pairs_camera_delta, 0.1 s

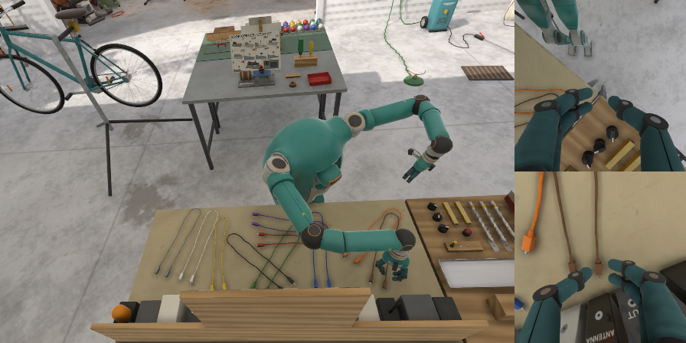R 522 403 1087, 11 74 66, 90 21 -39, 22, tips 0 -20 146, 12 19 147, -12 19 147. L 719 24 1295, -7 55 83, 80 -46 38, 22, tips 0 20 145, 12 -19 146, -12 -19 146. Base. Camera 2038, -10 -67 -74

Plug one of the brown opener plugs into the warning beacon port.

R: position x=-3 y=+22 z=+10 rotation rx=-0.7 ry=+0.0 rz=+0.1 thumb thumb_x=+0 thumb_y=+0 thumb_z=+0 index index_x=+0 index_y=+0 index_z=+0 middle middle_x=+0 middle_y=+0 middle_z=+0 | L: position x=+0 y=+0 z=+0 grip=+1 thumb thumb_x=+0 thumb_y=+0 thumb_z=+0 index index_x=+0 index_y=+0 index_z=+0 middle middle_x=+0 middle_y=+0 middle_z=+0 | base forward=+0 left=+0 turn_left=+0.0
